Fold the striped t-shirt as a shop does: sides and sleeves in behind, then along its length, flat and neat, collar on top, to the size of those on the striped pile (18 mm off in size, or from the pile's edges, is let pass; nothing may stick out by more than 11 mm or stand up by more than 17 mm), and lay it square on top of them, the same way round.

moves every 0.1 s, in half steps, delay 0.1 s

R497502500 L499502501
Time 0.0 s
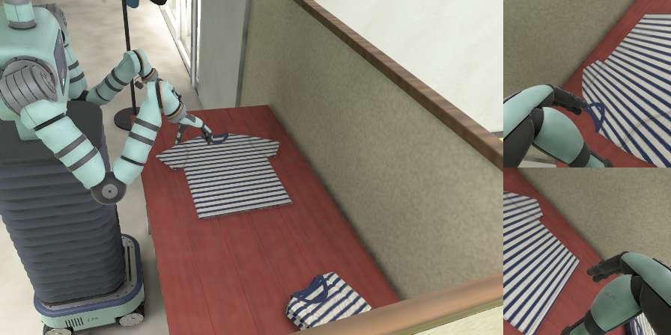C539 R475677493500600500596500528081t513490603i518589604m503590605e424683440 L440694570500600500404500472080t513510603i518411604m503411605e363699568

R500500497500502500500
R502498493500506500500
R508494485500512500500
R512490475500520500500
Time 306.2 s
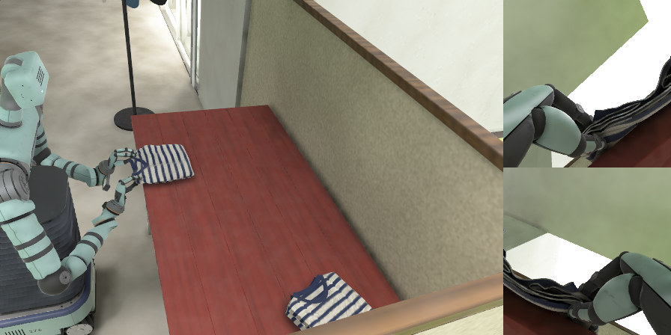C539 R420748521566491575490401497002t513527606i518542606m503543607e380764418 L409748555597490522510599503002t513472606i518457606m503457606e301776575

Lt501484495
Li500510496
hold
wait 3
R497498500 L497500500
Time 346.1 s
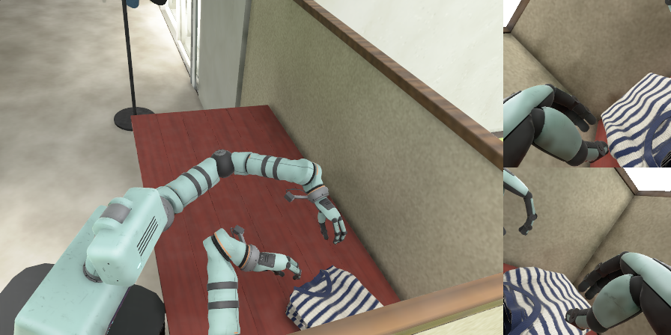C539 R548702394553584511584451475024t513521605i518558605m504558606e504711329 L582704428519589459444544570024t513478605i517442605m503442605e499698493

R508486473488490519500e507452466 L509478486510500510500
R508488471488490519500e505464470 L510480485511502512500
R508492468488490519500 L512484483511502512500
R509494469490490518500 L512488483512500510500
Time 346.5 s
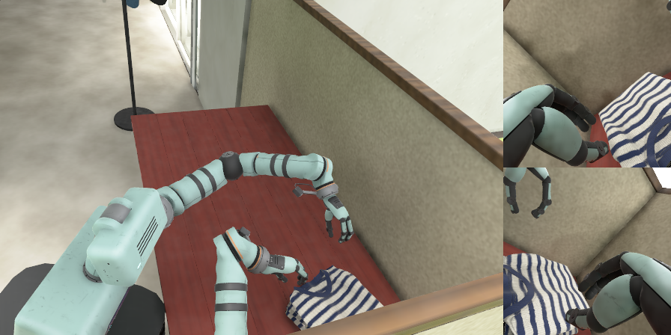C539 R550700388539592505592462487024t513521605i518558605m504558606e506701322 L585699426510594466441533574024t513478605i517442605m503442605e506694487

R508494471490490518500 L512488483511500509500
R505496476491492514500 L510490485507500507500
R505498479493494510500 L507494488505500506500
R503500486496496507500 L503496492506500503500
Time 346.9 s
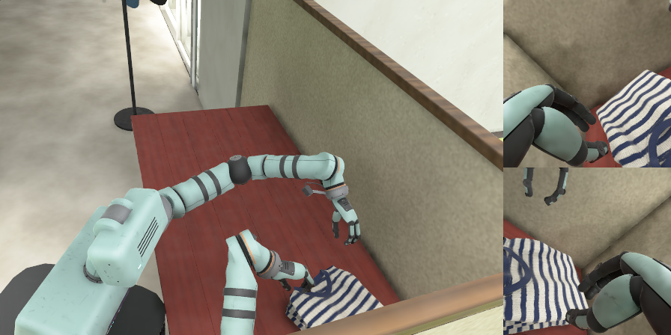C539 R551699382527596501596473496024t513521605i518558605m504558606e506699318 L587697423504596473439524576024t513478605i517442605m503442605e512691480

R500502492497498506500 L502498493504500502500
hold
R497500497 L497500497500500500500
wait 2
Re499496496
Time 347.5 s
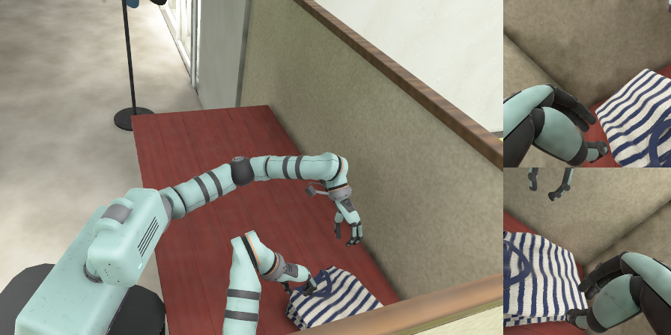C539 R552699381524597499597476498024t513521605i518558605m504558606e506698317 L588697422502597475439521576024t513478605i517442605m503442605e514690477

Re498460477
R497500497e493422463
hold
hold
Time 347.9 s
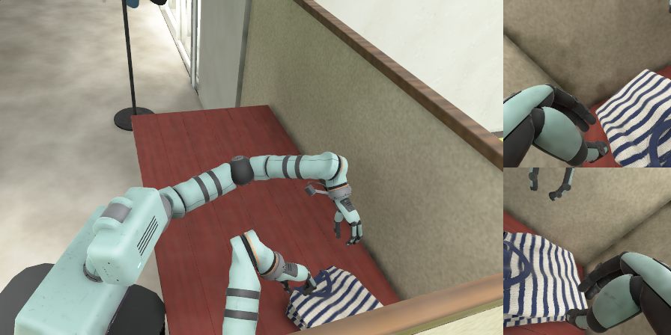C539 R552699381524597499597476498024t513521605i518558605m504558606e506697317 L588696422502597475439521576024t513478605i517442605m503442605e514690477

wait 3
Lt502499500i500498501
Lt521490498i501487501m500491502
Lt538473489i503462495m500470503
Lt539458475i504446480m500446492
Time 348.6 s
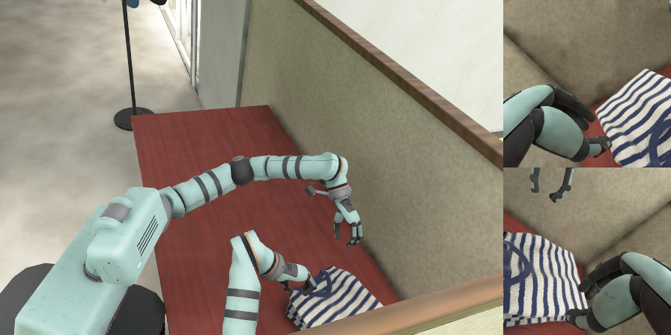C539 R552699381524597499597476498024t513521605i518558605m504558606e506697317 L588697422502597475439521576026t526474604i518433606m503436607e514690477

Lt520451465i504457479m500448484
Lt496457466i502478485m500464482
Lt488474480i501493494m500483488
Lt492488490i500496495m500492492
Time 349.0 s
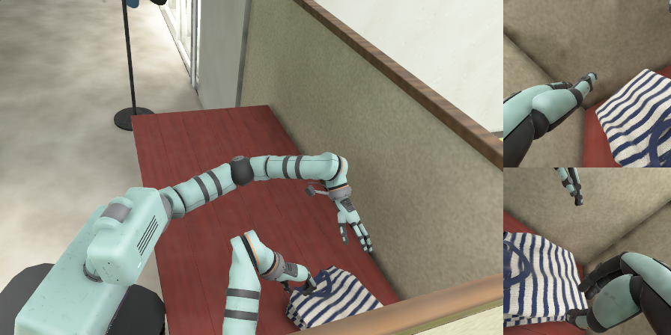C539 R552699381524597499597476498024t513521605i518558605m504558606e506697317 L588697422502597475439521576026t554420567i522384586m503378592e514690477

Lt496496497m500495495
Lt497499500i500497496 B498503500
B492513500
Lt499500501 B484524500
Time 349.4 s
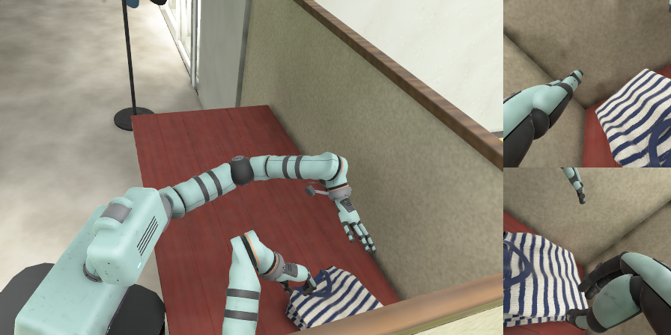C539 R552699381524597499597476497024t513521605i518558605m504558606e505697317 L588697422502597476439521576024t547413562i522380582m503371586e514690478

B480529500
B483526500
B491515500
hold
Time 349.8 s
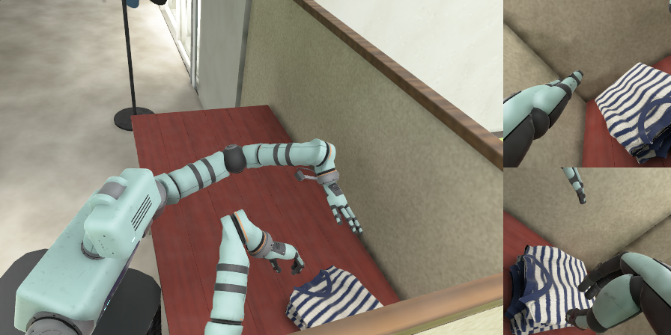C539 R545698396524597499597476498024t513521605i518558605m504558606e500697330 L582696437503597475439522576025t547413563i522380581m503371586e509690490

hold
hold
hold
hold
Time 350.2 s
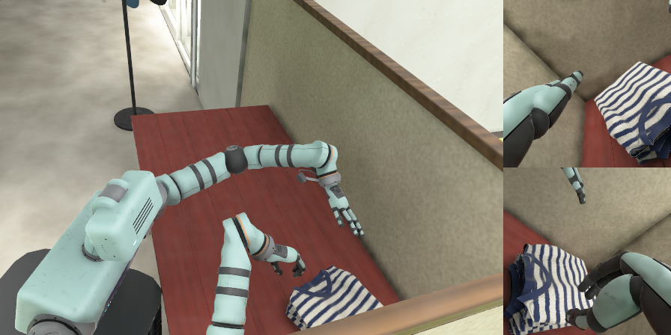C539 R547699394524597499597476497024t513521605i518558605m504558606e500697331 L583697435502597475439521576025t547413563i522380581m503371586e509690491

hold
hold
hold
hold
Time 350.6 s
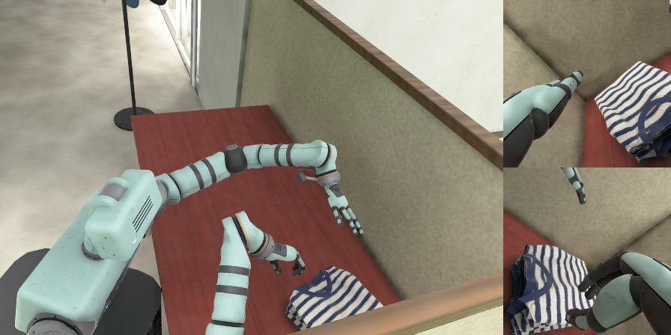C539 R547699394524597499597476497024t513521605i518558605m504558606e500697331 L583697436502597475439521576025t547413563i522380581m503371586e508690491

L499502496
L502506490499500499500
L505514485
L508520482497498497500
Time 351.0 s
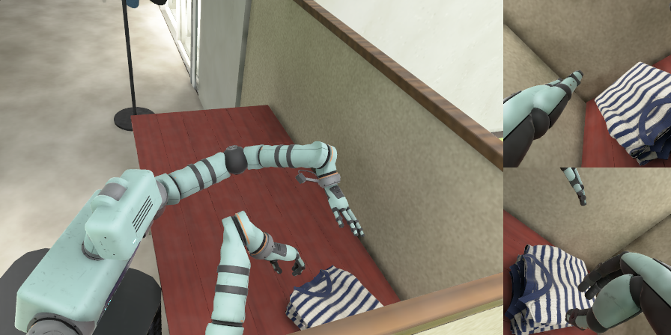C539 R546699395524597499597476498024t513521605i518558605m504558606e500697331 L583697434503597475439522576025t547413563i522380581m503371586e509690491

L511524476494498497500
L514528471493498496500
L515532469495498494500
L512532472496498496500
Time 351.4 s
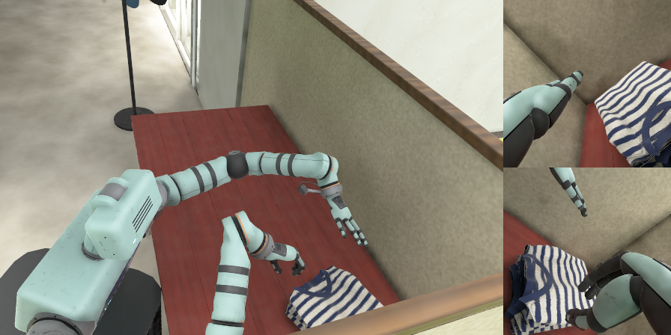C539 R546699395524597499597476497024t513521605i518558605m504558606e500697331 L587703429505596471439526574025t547413563i522380581m503371586e510694489

L511534473496498496500
L512536475495498494500
L511536476493498496500
L509536478493498496500
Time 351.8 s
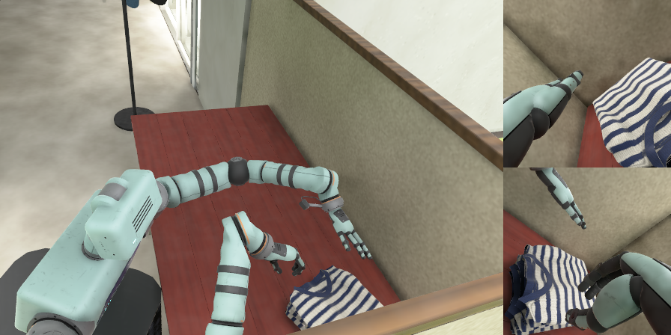C539 R546699395524597499597476498024t513521605i518558605m504558606e500697331 L590711423509594467438531572025t547413563i522380581m503371586e512699487

L508538482495498494500
L506538483495498494500
L508538485495498494500
L506538486494498497500
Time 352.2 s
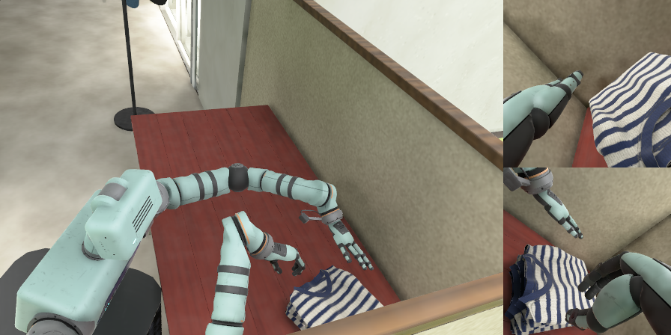C539 R546699395524597499597476498024t513521605i518558605m504558606e500697331 L592719419513592463439537570025t547413563i522380581m503371586e512705486

L505540487494500497500
L503540489497500497500
L503540492
L503538492
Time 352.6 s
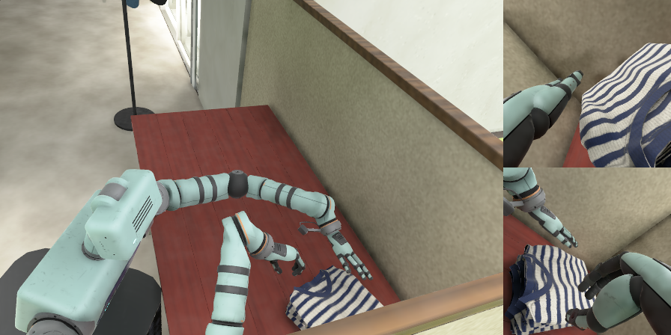C539 R546699395524597499597476498024t513521605i518558605m504558606e500697331 L594728416515591460439540568025t547413563i522380581m503371586e512712485

L502536493
L502530496
L500520497
L499512499
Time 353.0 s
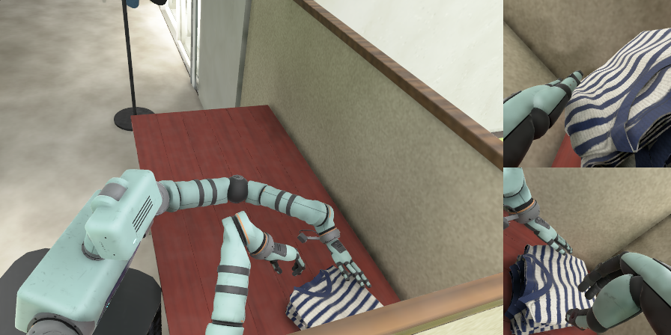C539 R546699395524597499597476498024t513521605i518558605m504558606e500697331 L595735415515591460439540568025t547413563i522380581m503371586e512716484

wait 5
L497500500
hold
hold
hold
L496506498
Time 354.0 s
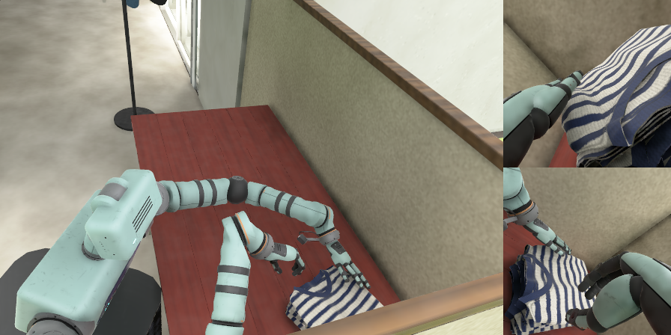C539 R546699395524597499597476498024t513521605i518558605m504558606e500697331 L595736415515591461439540568025t547413563i522380581m503371586e512717483

L494510497
L494508497
L494506497
L494508497
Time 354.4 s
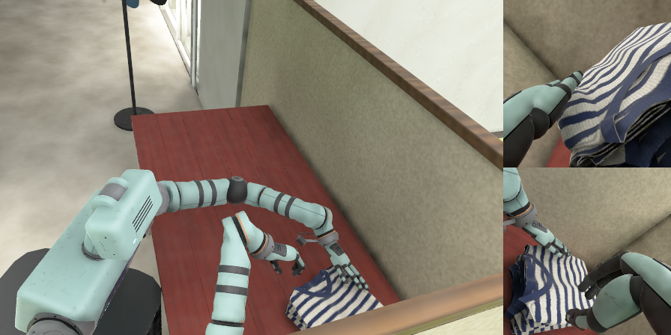C539 R546699395524597499597476498024t513521605i518558605m504558606e500697331 L594738415515591460439540568025t547413563i522380581m503371586e512717484

L496508498
L497508500
L496510498
L496512498
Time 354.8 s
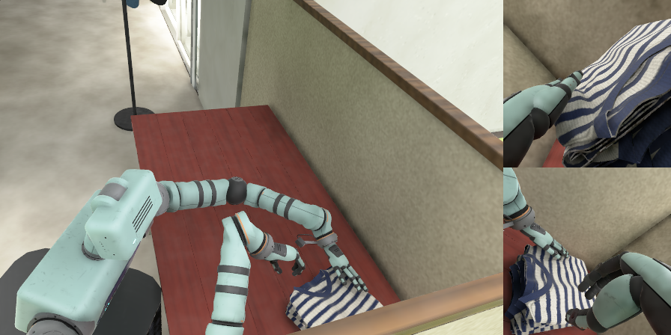C539 R546699395524597499597476498024t513521605i518558605m504558606e500697331 L594739415515591460439540568025t547413563i522380581m503371586e511718484

L496512498
L496510498
L496510498
L497512500
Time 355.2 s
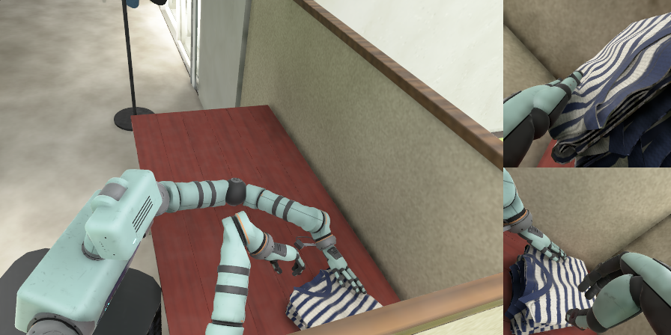C539 R546699395524597499597476498024t513521605i518558605m504558606e500697331 L594742415515591460439540568025t547413563i522380581m503371586e511720484

L497512500
L496510498
L496508498m501500500
L496508498
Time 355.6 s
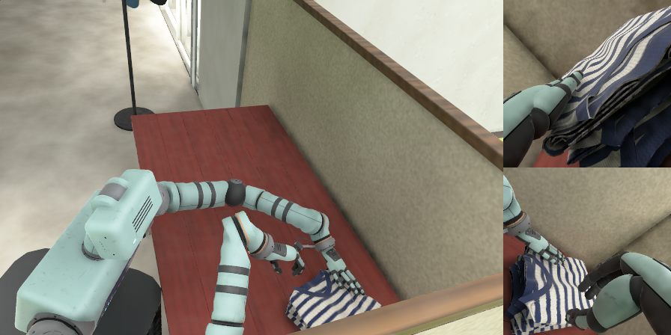C539 R546699395524597499597476498024t513521605i518558605m504558606e500697331 L593744415515591460439540568025t547413563i522379581m503371585e511721484

L496508498
L496508498m500501501
L496508498m500502501
L497506500500500500500i501501502m501503502
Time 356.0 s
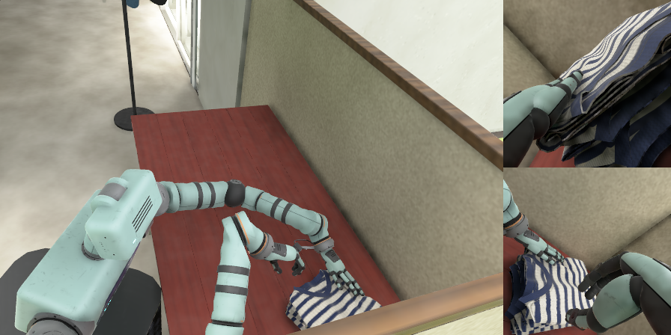C539 R546699395524597499597476498024t513521605i518558605m504558606e500697331 L593745415515591460439540568026t547413563i522379580m503369584e510722484

Lm501503503
L499504499
Li500501502m500503504
Li500501501
Lm500504505
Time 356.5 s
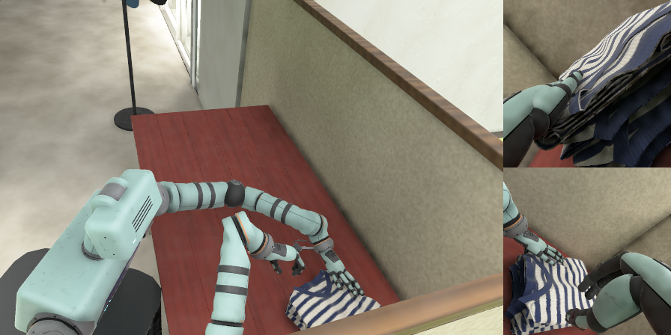C539 R546699395524597499597476498024t513521605i518558605m504558606e500697331 L593746415515590460439541568026t547413563i523379581m504370584e510722484

L499500499500500500500
L499498499
L497494500503500500500i500500499
L497486500i500500499
L499478499i500500498
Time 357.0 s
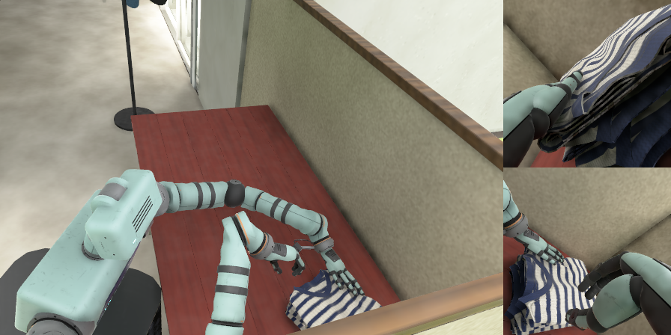C539 R546699395524597499597476497024t513521605i518558605m504558606e500697331 L593745415516590460439541568024t547413563i523380583m504372586e510722484

L501474499i500499497
L503472497m500499499
L504474496501500501500i500498497m500498498
L507476493
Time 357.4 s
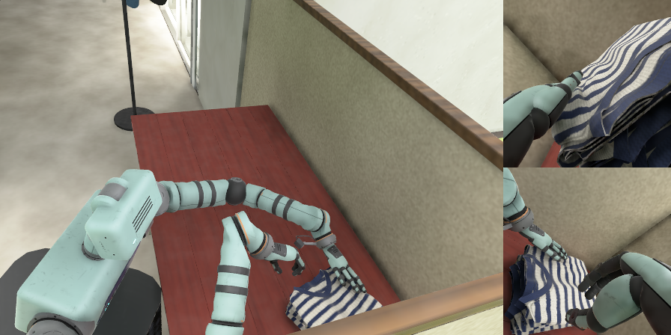C539 R546699395524597499597476497024t513521605i518558605m504558606e500697331 L594739415516590460439540568022t547413563i522382584m504373588e511719484

L509478489
L512480486m500499499
L509486489
L505490490
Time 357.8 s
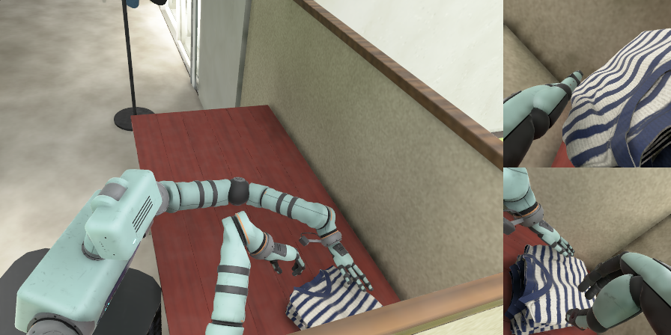C539 R546699395524597499597476497024t513521605i518558605m504558606e500697331 L596734413515591461439540568023t547413563i522382584m504371586e514716481

hold
L499498499
hold
hold
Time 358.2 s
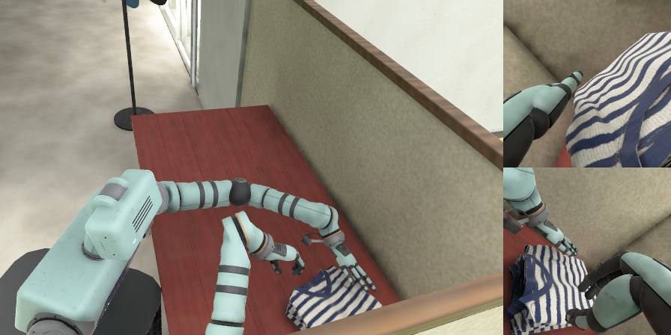C539 R546699395524597499597476498024t513521605i518558605m504558606e500697331 L597733411515591461439540568024t547413563i522382584m504371585e515715479

L492500515
L483502532
L477502546
L474502552
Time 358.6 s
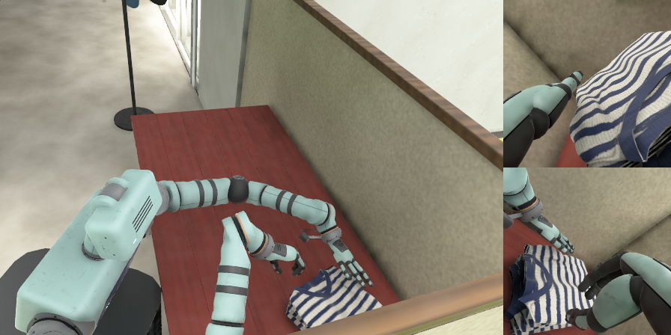C539 R546699394524597499597476498024t513521605i518558605m504558606e500697331 L595733416515591461439540568024t547413563i522382584m504371585e513715483

L476504544500500503500
L480506535
L484508521500502503500
L487512509
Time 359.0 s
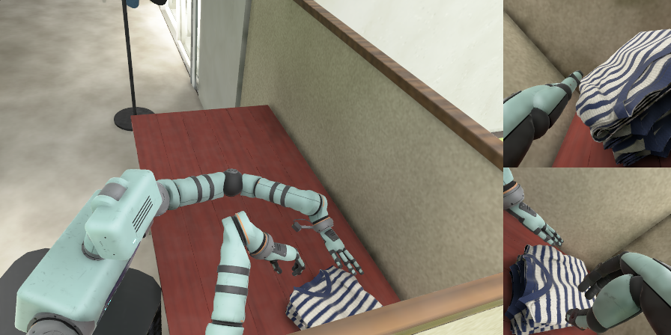C539 R546699395524597499597476498024t513521605i518558605m504558606e500697331 L591734426514591461438539568024t547413563i522382584m504371585e508716491

L492518500
L493522496
L496516496
hold
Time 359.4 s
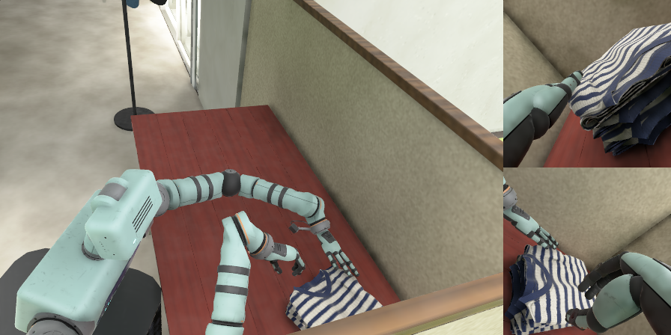C539 R546699395524597499597476497024t513521605i518558605m504558606e500697331 L589738426513591460438539568024t547413563i522382584m504371585e506717492

hold
hold
L496502498
L493506496
L492508494
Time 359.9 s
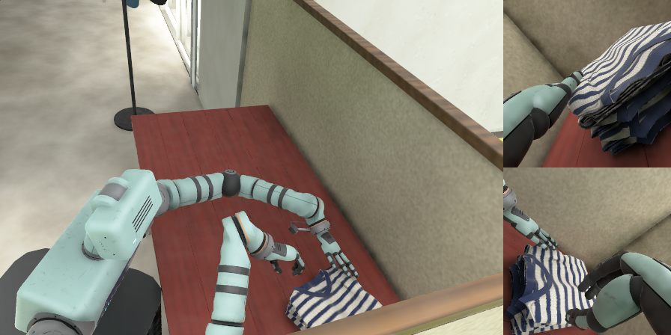C539 R546699395524597499597476498024t513521605i518558605m504558606e500697331 L589738426513591460438539568024t547413563i522382584m504371585e506718492

L492508494
L493510496
L493510496
L492508494
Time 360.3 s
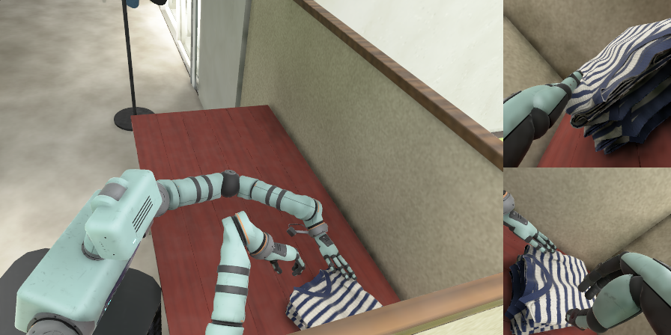C539 R546699395524597499597476498024t513521605i518558605m504558606e500697331 L588740425513591460438539568024t547413563i522382584m504371585e505719493

L493508496
L493510496
L493510496
L493510496
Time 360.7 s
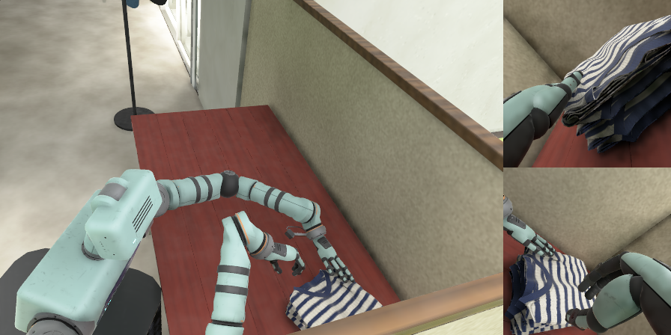C539 R546699395524597499597476498024t513521605i518558605m504558606e500697331 L587742424513591460438539568024t547413563i522382584m504371585e505720493

L494512497
L496512498
L496508498
L497506497
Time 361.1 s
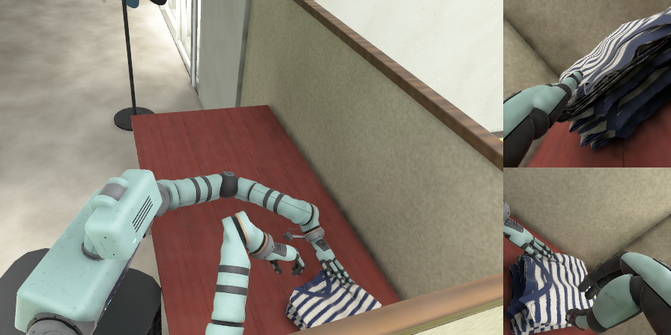C539 R546699395524597499597476498024t513521605i518558605m504558606e500697331 L586744423513591460438539568024t547413563i522381584m504371585e504721493

Li500497496
Lm500501501
L497502500i501497495
Li501497495
hold
Li501498495
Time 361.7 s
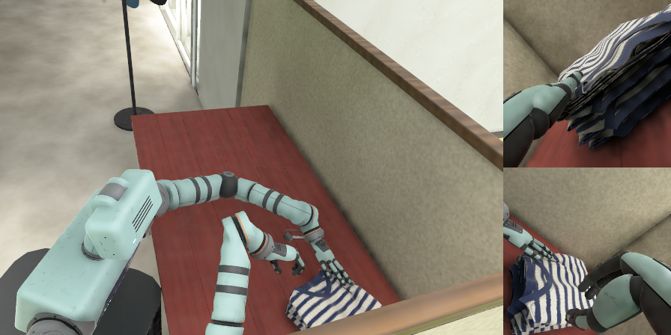C539 R546699395524597499597476498024t513521605i518558605m504558606e500697331 L586745423513591460438539568025t547413563i522379582m504371585e504721493

Li501498494m500502501
Li500497494
Li500500499
Li499502503m500501502
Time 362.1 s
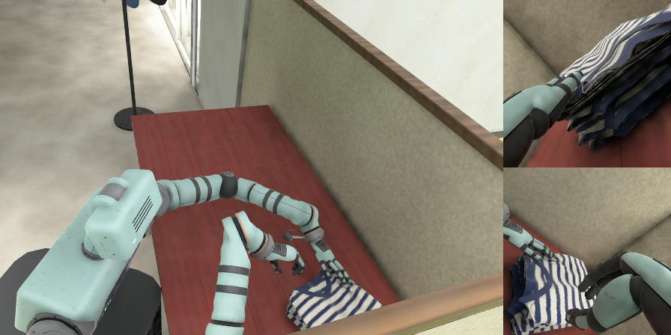C539 R546699395524597499597476497024t513521605i518558605m504558606e500697331 L586745423513591460438539568026t547413563i523377577m504371585e504721493

L499496499i500501502m500502503
L499488499i500502503m500502502
L499476499i500501502m500501502
L499466499501500501500e507474502
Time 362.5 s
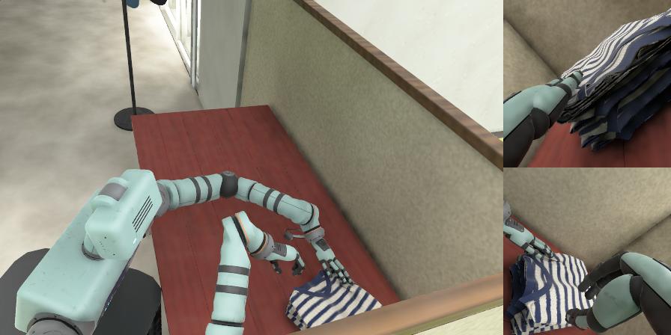C539 R546699395524597499597476498024t513521605i518558605m504558606e500697331 L586743423513591460438539568024t547413563i523379580m504373587e504721493

L499468499m500499499
L503472497
L509478492
L515480483
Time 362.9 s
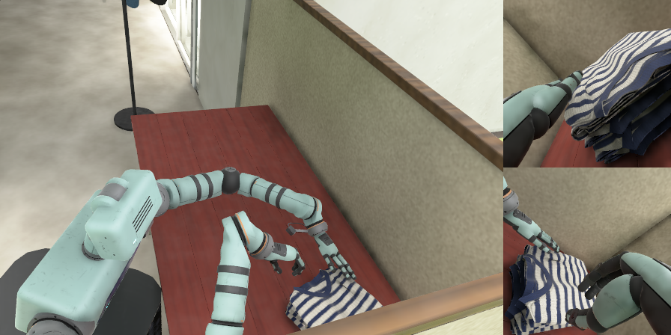C539 R546699395524597499597476498024t513521605i518558605m504558606e500697331 L587736423513591461438538569024t547413563i523379581m504372586e506716493

L522482477
L528486474
L526492475
L519496479
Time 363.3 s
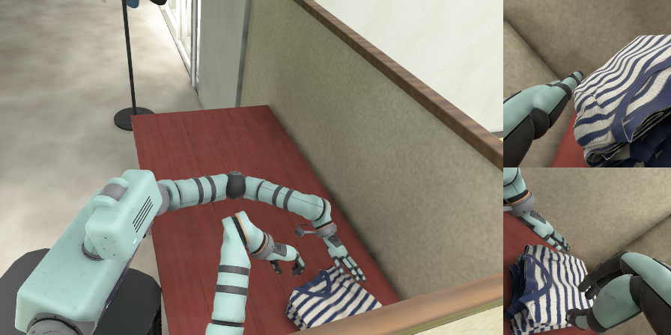C539 R546699395524597499597476497024t513521605i518558605m504558606e500697331 L592733418512591461438538569025t547413563i523379581m504371586e510715487

L509498489
L502500496
L499500499
hold
hold
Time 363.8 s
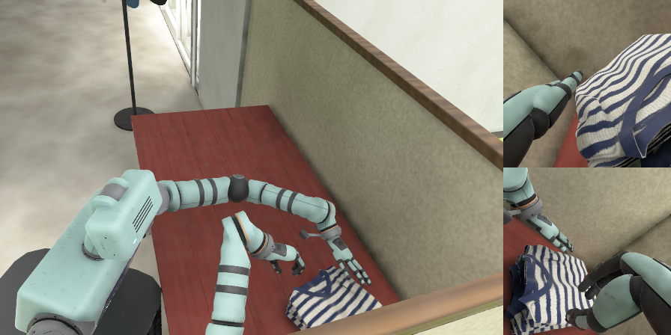C539 R546699395524597499597476498024t513521605i518558605m504558606e500697331 L595732416512591461438538569025t547413563i523379581m504371586e513714483

L504500493
L516502482
L522504474
L522504471
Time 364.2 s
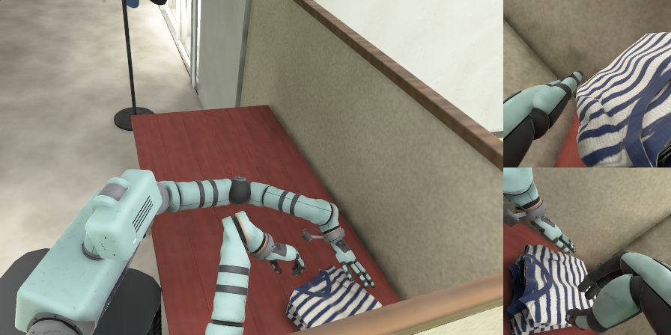C539 R546699395524597499597476497024t513521605i518558605m504558606e500697331 L597733414512591461438538569025t547413563i523379581m504371586e514715480

L516508476499498499500
L509512483
L500518492
L495522494
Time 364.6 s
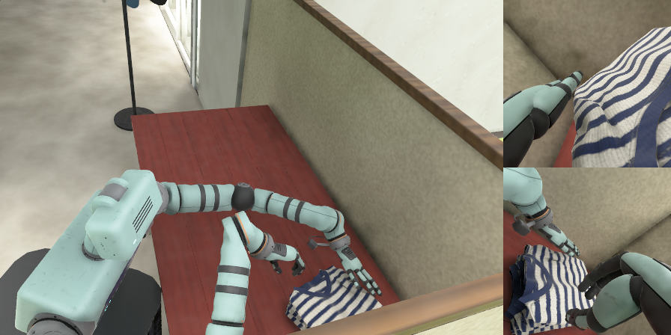C539 R546699395524597499597476498024t513521605i518558605m504558606e500697331 L601735409513591460438539568025t547413563i523379581m504371586e517715474

L494518497
hold
hold
hold
L496504498
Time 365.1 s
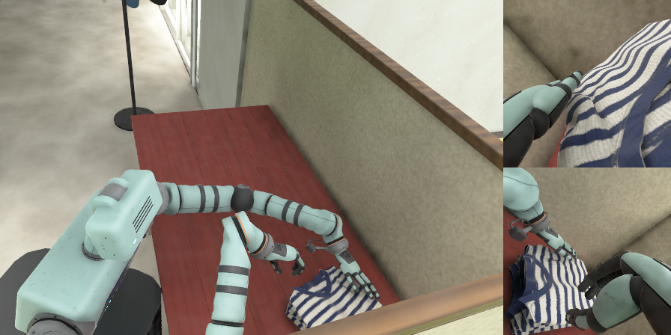C539 R546699394524597499597476497024t513521605i518558605m504558606e500697331 L601738409513591460438539568025t547413563i523379581m504371586e517717474

L494508497
L493510496501502499500
L493510496
L494510497
